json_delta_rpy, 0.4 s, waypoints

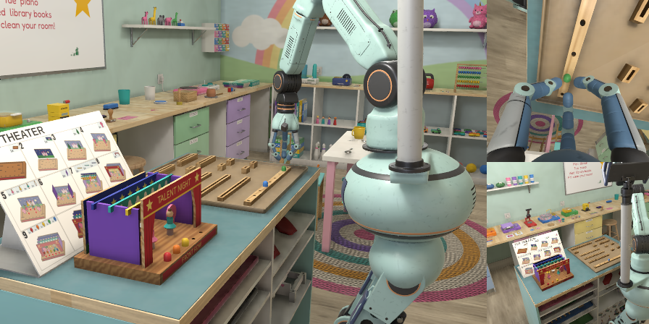R 348 -247 72, 0 1 -100, 97 -26 0, 22, tips 0 -19 146, 17 9 147, -16 10 147. Base. Camera -120 1361 476, 35 -90 -25, -93 -36 2

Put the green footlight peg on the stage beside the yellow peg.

{"arm": {"position": {"x": 0.3, "y": -6.6, "z": -14.4}, "rotation": {"roll": -0.4, "pitch": -0.1, "yaw": 0.1}, "thumb": {"thumb_x": 0.0, "thumb_y": -0.1, "thumb_z": 0.0}, "index": {"index_x": 0.1, "index_y": -0.1, "index_z": -0.3}, "middle": {"middle_x": -0.1, "middle_y": 0.0, "middle_z": 0.0}}, "base": {"forward": -0.1, "left": 0.0, "turn_left": 0.0}}
